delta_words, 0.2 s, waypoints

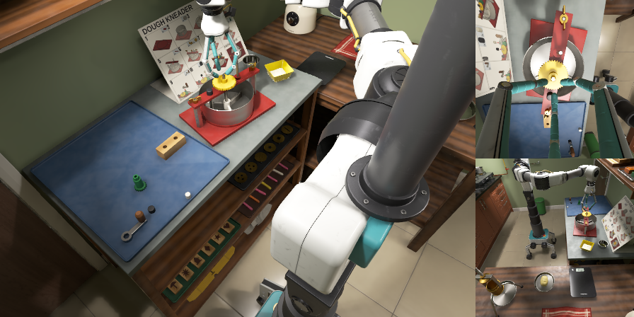R -86 645 900, 3 100 -2, 35 -3 -94, 30, tips 0 -23 199, 18 10 199, -18 10 199. Base. Camera 1677, -4 78 63, 100 5 0

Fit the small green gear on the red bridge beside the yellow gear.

R left 34 down 4 near 43 cw 6 open 11t500497501i505503501m495503501 B500500500
